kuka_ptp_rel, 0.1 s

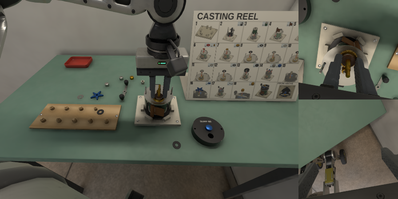R joints 130 64 -103 95 -71 112 -148, 400 -357 1075, 0 0 -100, 0 -100 0, 110. L joints 121 34 -108 113 114 -81 95, 372 103 962, 0 0 -100, -36 93 0, 23. Torso joints 328. Base. Head 22 45. Camera 115 30 1203, 65 26 -71, 37 -93 0

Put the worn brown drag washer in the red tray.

L: PTP_REL {A1 0.13, A2 0.01, A3 0.15, A4 -0.11, A5 0.20, A6 -0.21, A7 -0.08}
L: GRIP(12.7)
